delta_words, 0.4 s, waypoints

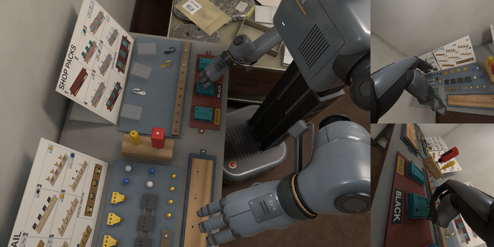R 136 1061 593, -45 89 4, -59 -27 -76, 0, tips 18 38 107, 24 52 108, 6 44 67, -13 41 60. L 120 540 43, 0 100 0, 94 0 34, 96, tips 17 13 122, 29 -106 123, 6 -107 125, -18 -107 121. Base. Camera 1097, 5 93 36, 100 -6 0

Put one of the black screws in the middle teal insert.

R left 1 down 3 away 5 tipaway 1 tipleft 3t501502499i500498499m500500500r500500500 L right 0 B500500500
